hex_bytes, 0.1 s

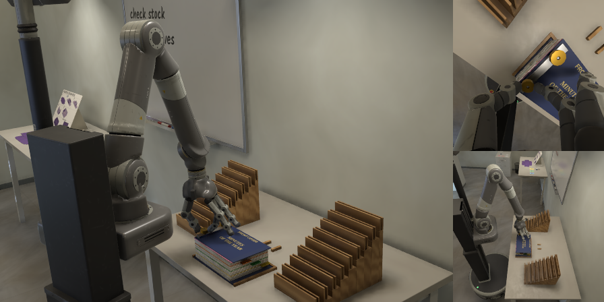R -121 749 1651, 5 100 -2, 96 -5 -26, 23, tips 0 -25 176, 30 105 172, 0 21 177, -30 99 175. Base. Camera 861, -2 28 96, 100 6 0

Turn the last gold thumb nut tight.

8007FF8167FF7FA80EF2D800800800800800800800800800800800800800800800
